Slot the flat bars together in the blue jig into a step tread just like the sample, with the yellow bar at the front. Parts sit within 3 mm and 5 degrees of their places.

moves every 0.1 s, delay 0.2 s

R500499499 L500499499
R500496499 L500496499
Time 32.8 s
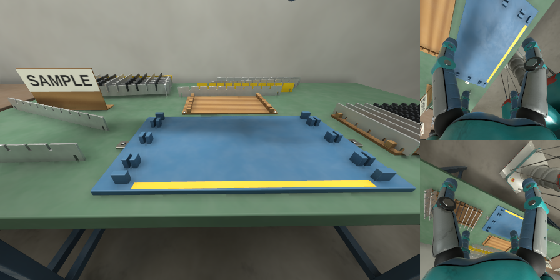C533 R596479261500600500404500528126t500427623i572500623m500572623r428500623e634440199 L525489310500600500596500471126t500573623i573500623m500427623r427500623e455453313 E516533

R499490499e502498503 L500490499e499490499
R499482499e503493505 L499482499e499481498
R500477499e503489505 L499476499e499476498
R500475499e502487504 L500475499e500476498
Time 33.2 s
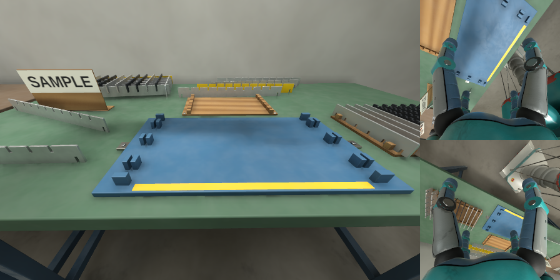C533 R596478261500600500404500528126t500427623i572500623m500572623r428500623e634441200 L525488309500600500596500471126t500573623i573500623m500427623r427500623e455453312 E516533

R500477499e502486504 L500477499e500478498
R499478499e502485503 L500478499e500479499
R499477499e501483503 L500477499e499478499
R500478499e501483502 L499479499e499478499
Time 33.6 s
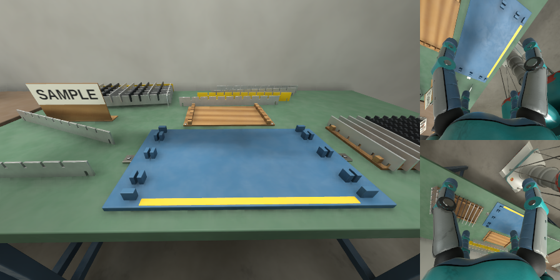C533 R596477261499600500404499528126t500427623i572500623m500572623r428500623e635445202 L525487310500600500596500471126t500573623i573500623m500427623r427500623e455452311 E516533

R500480499e501485503 L499480499e499479499
R500480500e502486504 L500480500e500480499
R500480500e502486504 L500479500e500479499
R500483499e502486503 L500483499e499481500
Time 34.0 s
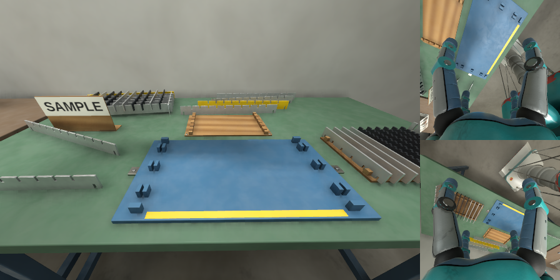C533 R596477261499600500404499528126t500427623i572500623m500572623r428500623e636447203 L525488310500600500596500471126t500573623i573500623m500427623r427500623e455451311 E516533

R499490499e502493503 L499490499e499488501
hold
hold
hold
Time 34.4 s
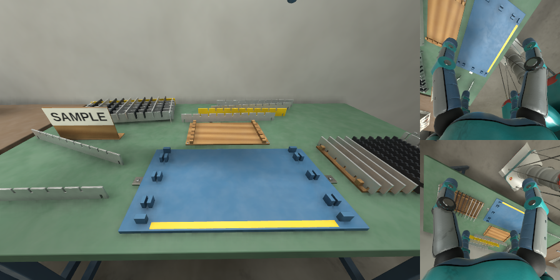C533 R596480261499600500404499528126t500427623i572500623m500572623r428500623e637449205 L525490310500600500596500471126t500573623i573500623m500427623r427500623e455451311 E516533

hold
Rt500501500i499500500m500499500r501500500 Lt500499500i499500500m500501500r501500500
R502498499500497499500t500509500i491500500m500491500r509500500 L494498500500498500500t500491500i491500500m500509500r509500500
R504499499500493499500t500512500i488500500m500488500r512500500 L486499502500496500500t500488500i488500500m500512500r512500500e485494503
R507501499500487500500t500511500i489500500m500489500r511500500 L475503504500494500500t500489500i489500500m500511500r511500500e472492505
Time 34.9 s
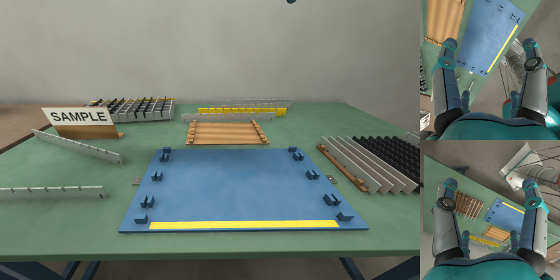C533 R596479261499600500404499528126t500428623i572500623m500572623r428500623e637449205 L525490310500600500596500471126t500573623i573500623m500427623r427500623e454451311 E516533

R510505499500482500500t500508499i490500499m500490499r510500499 L464509506500491500500t500492500i489500500m500511500r511500500e462496507
R513509498500477500500t500506500i489500500m500489500r511500500 L454516507500488500500t500494500i489500500m500511500r511500500e453506509
R515511499500472500500t500505500i489500500m500489500r511500500 L447521509500486500500t500495500i489500500m500511500r511500500
R516513499500470500500t500505500i488500500m500488500r512500500 L444524510500485500500t500495500i489500500m500511500r511500500
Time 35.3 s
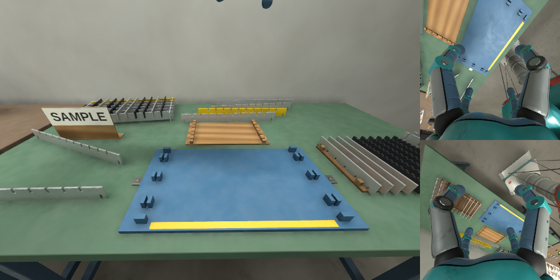C533 R600481261500600500401500510104t500441623i559500624m500559624r441500624e637450203 L515492312500600500598500480105t500559623i559500623m500441623r441500623e444449313 E516533

R517515499500470500500t500507500i489500500m500489500r511500500 L443525510500485500500t500494500i489500500m500511500r511500500
R517515498500470500500t500508500i489500500m500489500r511500500 L443525510500485500500t500492500i489500500m500511500r511500500
R517515498501470500500t500509500i488500500m500488500r512500500 L443526510500485501500t500491500i488500500m500512500r512500500
R517515499501469500500t500508500i488500500m500488500r512500500 L444526510500485501500t500491500i488500500m500512500r512500500
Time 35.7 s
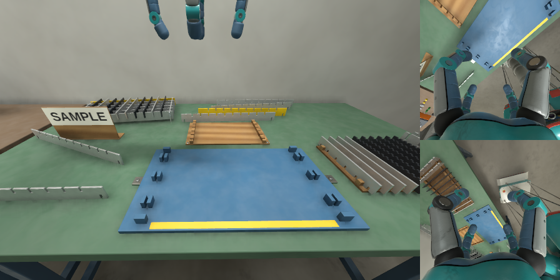C533 R606487261499600500405499468084t500448623i545500623m500545623r455500623e638452197 L492502316501600500600499502085t500553624i546500624m500454624r454500624e419454315 E516533

R517516499500469499500t500509500i487500500m500487500r513500500 L444527510500485500500t500492500i488500500m500512500r512500500
R517516499500470499500t500512500i487500500m500487500r513500500 L445527509500485500500t500489500i487500500m500513500r513500500
R517516499500470500500t500512500i487500500m500487500r513500500 L444528509500485500500t500488500i488500500m500512500r512500500
R517516498500469500500t500512500i488500500m500488500r512500500 L445528510500485500500t500487499i494500499m500506499r506500499
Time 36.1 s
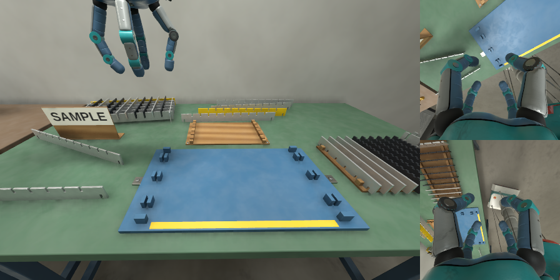C533 R614494261499600500429500430060t500458623i532500624m500532624r468500624e638453192 L467514321500600500597500524061t500542624i533500624m500467624r467500624e396460309 E516533

R517516498500469500500t500513499i494500499m500494499r506500499 L448527509500486501500t500487499i495500499m500505499r505500499
R517516499500469500500t500513499i495500499m500495499r505500499 L455525508500488501500t500496499i493500498m500507498r507500498
R517517499500470500500t500504499i493500498m500493498r507500498 L464521506500490500500t500488495i478500490m500522490r522500490
R518517499500470500500t500511494i479500489m500479489r521500489 L474516504500493500500t500496500i499500500m500501500r501500500
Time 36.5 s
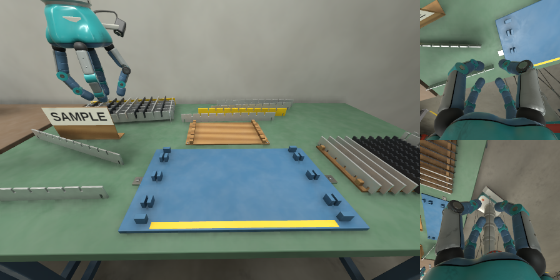C533 R621502261499600500467500406032t500473623i519500624m500519624r481500624e638453189 L444527325500600500589500545036t500527623i522500623m500478623r478500623e378463298 E516533

R517517499500470500500t500504500i500500501m500500501r500500501 L484510503501496500500t500490497i489500495m500511495r511500495
R517517499500469500500t500509497i490500495m500490495r510500495 L493505501t500503503i510500505m500490505r490500505
R517517499500469500500t500496503i509500504m500508504r491500504 Lt500502502
R517517499500470500500t500499501i500500499m500499500r500500499
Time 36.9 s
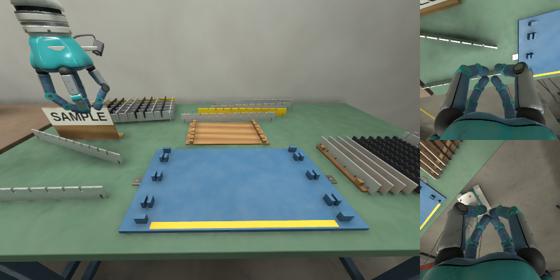C533 R629510261499600500511500401010t500485620i507500619m500508619r493500619e638454188 L432535327500600500584500555017t500518621i512500620m500488620r488500620e371464291 E516533

R517517499500470500500t500497503i508500503m500508503r492500503
R517517499500469500500 L500498500i502500500m500498500r498500500
R517518499500469500500
R517518499500470500500
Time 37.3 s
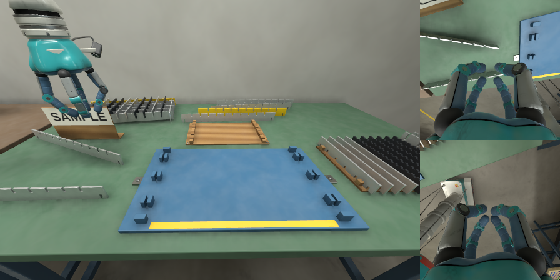C533 R636518260499600500553500415014t500484622i511500621m500511621r489500621e638456188 L432535327500600500584500555026t500521623i519500623m500481623r481500623e371465291 E516533

R517518499500470500500i501500501r499500501
R517517499500469500500
R517517499500469500500
R517518499500469500500
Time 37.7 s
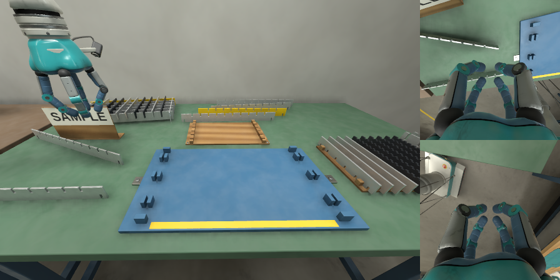C533 R644526260499600500585501447019t500483623i516500623m500516623r484500623e639459189 L432535328500600501584500555027t500521623i520500623m500480623r480500623e371465291 E516533

R517518499500470500500
R517519499500470500500
R517519499500469500500e502508508
R517518499500470500500
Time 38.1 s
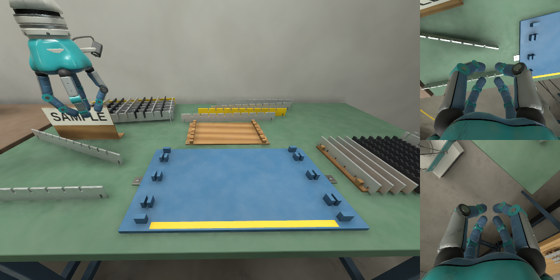C533 R651534260499600500599501489019t500483623i516500623m500516623r484500623e640463190 L432535328500600501584500555027t500521623i520500623m500480623r480500623e371465291 E516533

R516517500500471500500
R514517499499475500500
R511514499500479500500
R508511499500484500500
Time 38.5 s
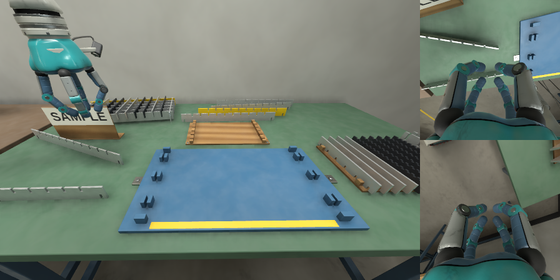C533 R659543260499600500594501533019t500483623i516500623m500516623r484500623e641467193 L432535328500600500584500555027t500521623i520500623m500480623r480500623e371464291 E516533

R505508499500490500500
R503504499500495499500
hold
R499498500500500500500
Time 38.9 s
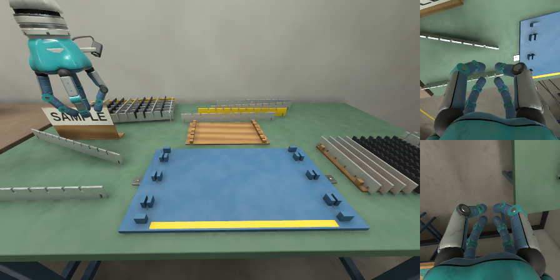C533 R662549260499600499584501555019t500483623i516500623m500516623r484500623e641471195 L432535328500600501584500555027t500521623i520500623m500480623r480500623e371464291 E516533

hold
hold
R500499499
R500498499
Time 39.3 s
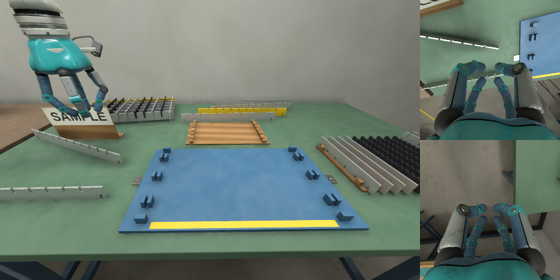C533 R663549260500600499583501556019t500483623i516500623m500516623r484500623e641471195 L432535328500600500584500555027t500521623i520500623m500480623r480500623e371464291 E516533

L500498499
R500498499
L500498499
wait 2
B501500504
B504500515
B507500533
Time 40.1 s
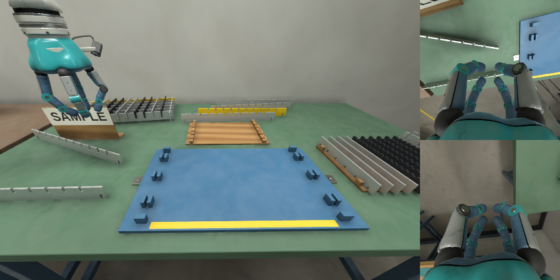C533 R663549260500600499583501556019t500483623i516500623m500516623r484500623e641471195 L432535327500600500584500555027t500521623i520500623m500480623r480500623e371464291 E516533

R499499502 L498499500 B510501549
L498500500 B513502561
L499500500 B515503567
R499499501 B515505567
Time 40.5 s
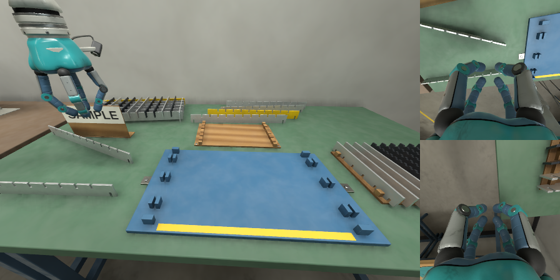C533 R663549260500600500583501556019t500483623i516500623m500516623r484500623e641471195 L431535327500600501584500555027t500521623i520500623m500480623r480500623e371464291 E516533

B515507559
B513509546
R500499499 B510511530
R501499497 L501498499 B507512517
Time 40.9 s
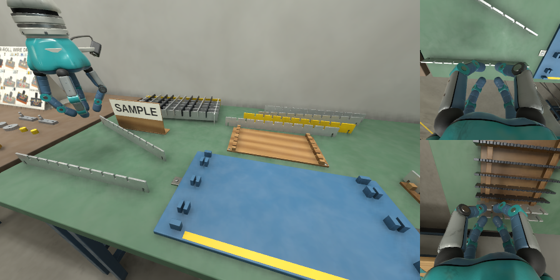C533 R662549261500600499583501556019t500483623i516500623m500516623r484500623e641471196 L431535327500600501584500555027t500521623i520500623m500480623r480500623e371464291 E516533

R501498496 L501498498 B503513504
hold
L500498498
hold
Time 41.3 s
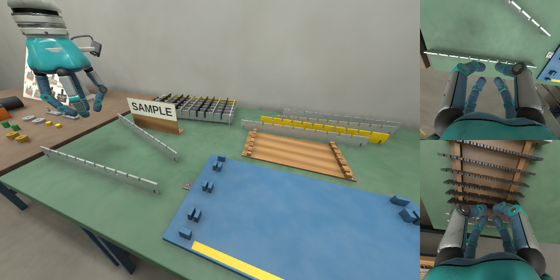C533 R663549260500600499583501556019t500483623i516500623m500516623r484500623e641471195 L431535327500600500584500555027t500521623i520500623m500480623r480500623e371464290 E516533

hold
hold
hold
hold
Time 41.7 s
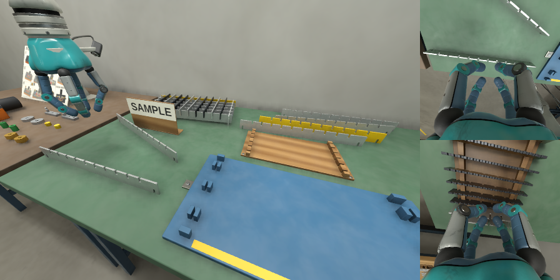C533 R663549260500600499583501556019t500483623i516500623m500516623r484500623e641471195 L432535327500600500584500555027t500521623i520500623m500480623r480500623e371464291 E516533

B500500500 E492502
E468509
E435518
E404526
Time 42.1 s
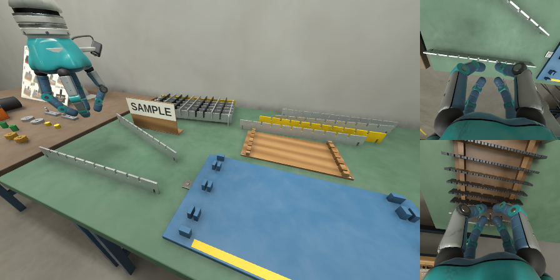C533 R663549261500600499583501556019t500483623i516500623m500516623r484500623e641471196 L431535327500600500583500555027t500521623i520500623m500480623r480500623e371464290 E516533

E386531
E388531
E408526
E442516
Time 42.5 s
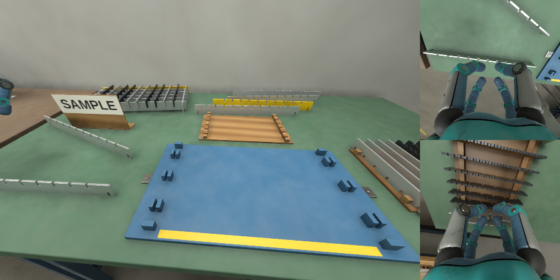C539 R642547315500600499559501581019t500483623i516500623m500516623r484500623e644469246 L402533299500600500560500580027t500521623i520500623m500480623r480500623e357462244 E496539

hold
hold
hold
hold
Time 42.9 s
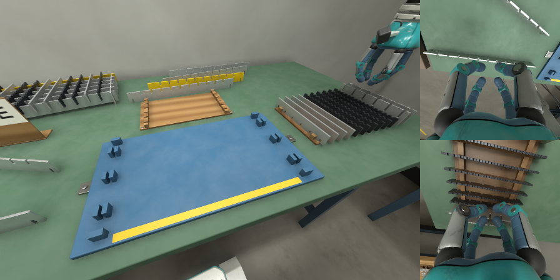C544 R608545356500600499531501595019t500483623i516500623m500516623r484500623e631467291 L385531266500600500532500595027t500521623i520500623m500480623r480500623e359460200 E478544

hold
hold
R506496500500501500500
R513494502500503501500
R525496504500506502500
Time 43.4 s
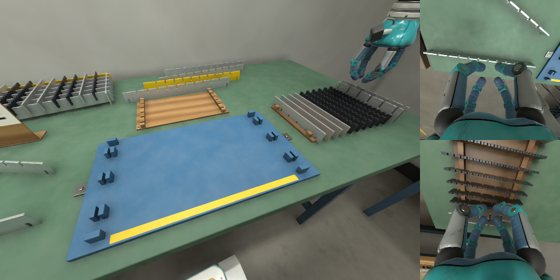C544 R607545357500600499530501596019t500483623i516500623m500516623r484500623e630467292 L384531265500600500531500595027t500521623i520500623m500480623r480500623e360460198 E478544

R535501506500507502500
R538505507499508502500
R536507507499508502500
R528507505500506502500
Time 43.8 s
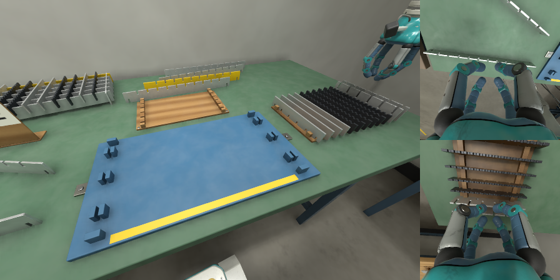C544 R618544359498600499538502593019t500483623i516500623m500516623r484500623e631467291 L384531265500600500531500595027t500521623i520500623m500480623r480500623e360460198 E478544

R518507503500504501500
R508504501
R502500500
hold
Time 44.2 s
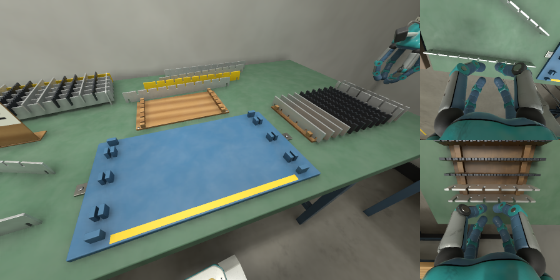C544 R629548361495600498545504589019t500483623i516500623m500516623r484500623e630471293 L384531265500600500531500595027t500521623i520500623m500480623r480500623e360460198 E478544

hold
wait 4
R497505500
R495512501
R496519500
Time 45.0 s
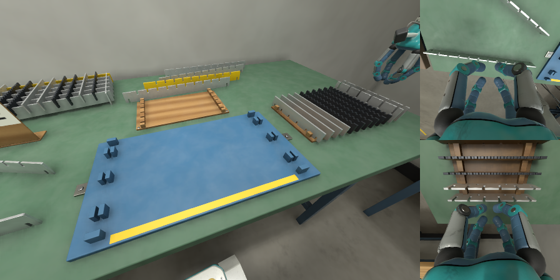C544 R629548361495600498545504589019t500483623i516500623m500516623r484500623e630471293 L384531265500600500531500595027t500521623i520500623m500480623r480500623e360460198 E478544

R498522500
R499520499
R499514499t500505500i495500500m500496500r505500500
R500506499
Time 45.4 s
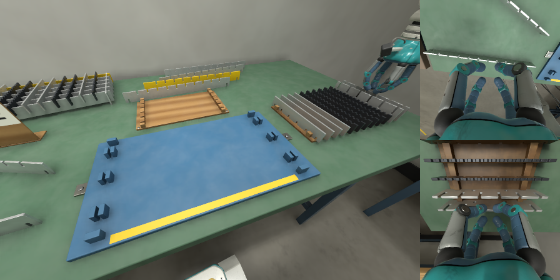C544 R627557362495600498545504589019t500483623i516500623m500516623r484500623e629475295 L384531265500600500531500595027t500521623i520500623m500480623r480500623e360460198 E478544

Rt500505500i494500500m500495500r506500500
Rt500506500i494500500m500495500r506500500
Rt500505500i494500500m500495500r506500500
Rt500501499i499500499m500495500r501500499
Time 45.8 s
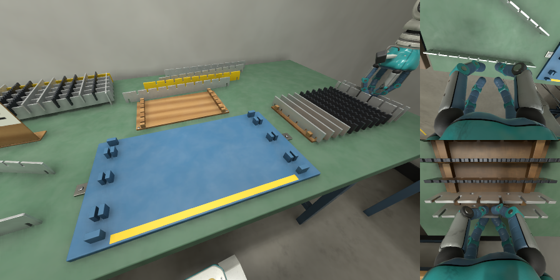C544 R627560362495600498545504589011t500488623i511500624m500512623r488500624e628478295 L384531265500600500531500595027t500521623i520500623m500480623r480500623e360460198 E478544

Rt500505497i492500495m500493496r509500495
Rt500513492i481500488m500483489r520500487
Rt500520487i473500480m500475481r528500480
Rt500520486i472500479m500474480r528500479
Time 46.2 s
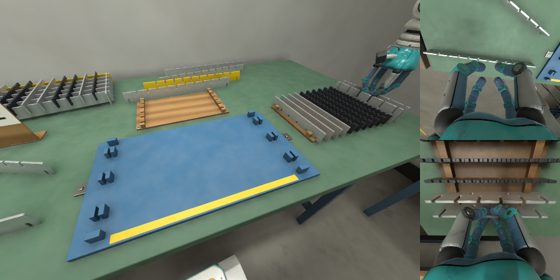C544 R627560362495600498545504589006t500490623i510500623m500510623r490500624e628478295 L384531265500600500531500595027t500521623i520500623m500480623r480500623e360460198 E478544

R500497499t500519487m500475481
R500491500
R501483500
R500472499
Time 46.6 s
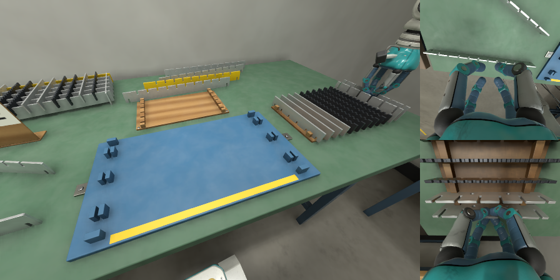C544 R627559361495600498545504589003t500492622i508500623m500508622r492500623e628478295 L384531265500600500531500595027t500521623i520500623m500480623r480500623e360460198 E478544

R495465496
R475472489
R454484481501500500500
R443493477
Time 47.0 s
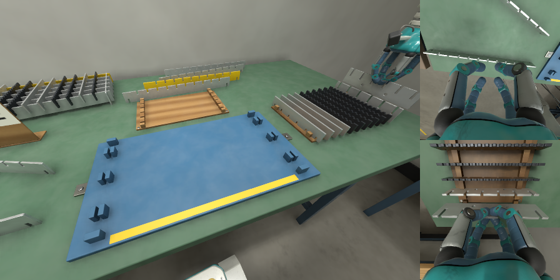C544 R625548361495600499545503589003t500492622i508500623m500508622r492500623e630472293 L384531265500600500531500595027t500521623i520500623m500480623r480500623e360460198 E478544

R440496475501500500500
R440497475501500501500
R441497476501500501500
R440498475
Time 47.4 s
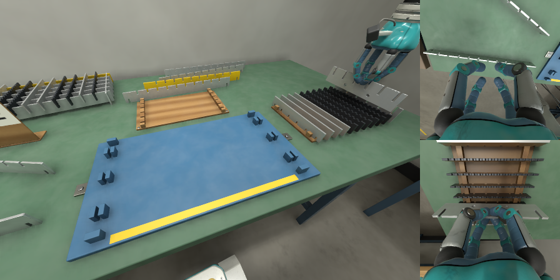C544 R600545351496600500545502589003t500492622i508500623m500508622r492500623e632465290 L384531265500600500531500595027t500521623i520500623m500480623r480500623e360460198 E478544

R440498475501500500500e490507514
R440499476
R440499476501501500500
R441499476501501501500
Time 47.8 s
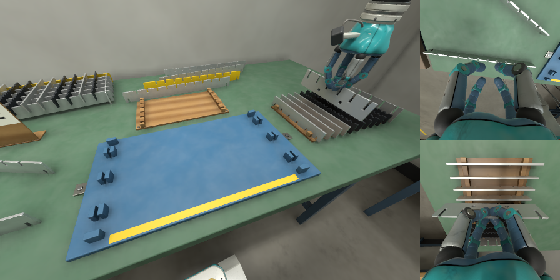C544 R575544340496600502545500589003t500492622i508500623m500508622r492500623e630466293 L384530265500600500531500595027t500521623i520500623m500480623r480500623e360460198 E478544

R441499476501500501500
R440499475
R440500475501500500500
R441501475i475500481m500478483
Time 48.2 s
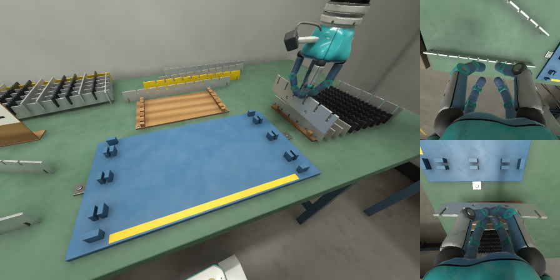C544 R549544330496600503545499589000t500495621i506500622m500506621r495500621e621475303 L384530265500600500531500595027t500521623i520500623m500480623r480500623e360460198 E478544

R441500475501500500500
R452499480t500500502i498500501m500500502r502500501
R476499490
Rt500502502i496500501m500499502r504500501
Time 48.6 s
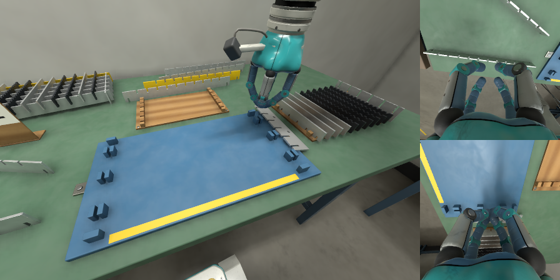C544 R523544320496600504545498589000t500495621i506500622m500506621r494500622e601486315 L384530265500600500531500595027t500521623i520500623m500480623r480500623e360460198 E478544

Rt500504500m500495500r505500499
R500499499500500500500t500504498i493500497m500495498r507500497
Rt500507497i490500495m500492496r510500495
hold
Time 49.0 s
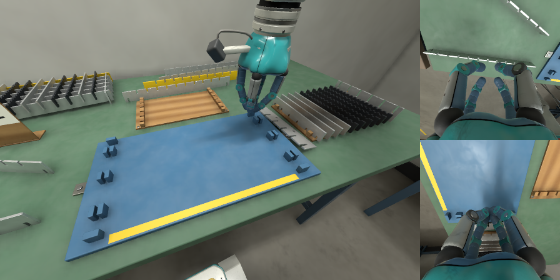C544 R520544319496600504545498589001t500493625i508500626m500508625r492500625e595488318 L384530265500600500531500595027t500521623i520500623m500480623r480500623e360460198 E478544

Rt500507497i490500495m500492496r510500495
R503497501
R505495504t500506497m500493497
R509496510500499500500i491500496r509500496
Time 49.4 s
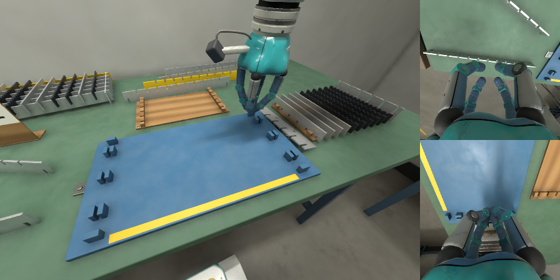C544 R520544319497600504545498589000t500494625i507500625m500507624r493500625e595488318 L384530265500600500531500595027t500521623i520500623m500480623r480500623e360460198 E478544

R515499518499498499500t500505497
R521503525499498499500i492500496r508500496
R526508532499498499500m500494497
R530512536499497499500m500493496
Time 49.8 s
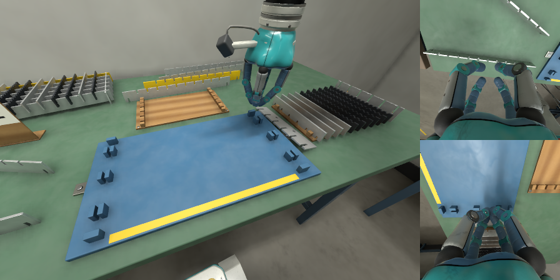C544 R525544325497600503544499590000t500494625i507500625m500507624r493500625e598486317 L384530265500600500531500595027t500521623i520500623m500480623r480500623e360460198 E478544

R531514537499497498500i491500495r508500495
R529514534499497498500
R524513528499498499500t500506496
R518512521
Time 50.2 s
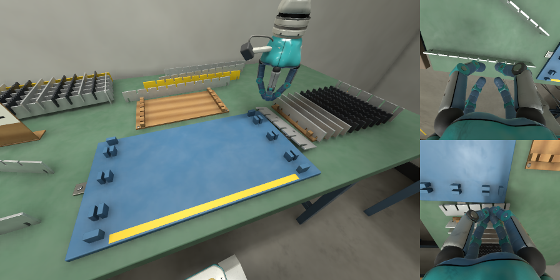C544 R537550340499600501540499592000t500494624i507500625m500507624r493500625e605484314 L384530265500600500531500595027t500521623i520500623m500480623r480500623e360460198 E478544

R512509513500499499500
R506505507t500505497i492500495
R502502503
hold
